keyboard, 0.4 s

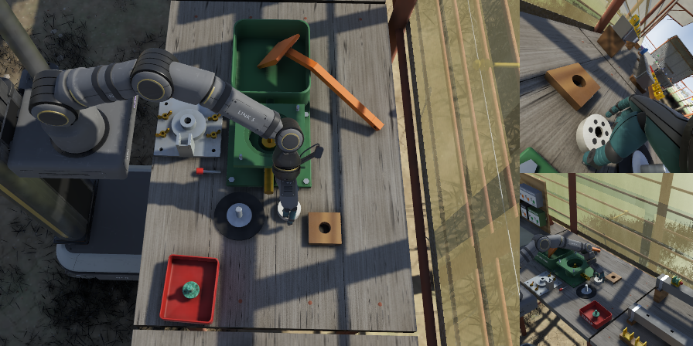R 71 1197 411, 0 100 0, -2 0 -100, 44, tips 13 1 104, 13 78 105, 5 36 62. Base. Camera 1224, 0 92 39, 100 0 0

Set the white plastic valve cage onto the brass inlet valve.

> f1 w1 x23 thumb 0 8 0 index 0 -9 0 middle 0 0 -1
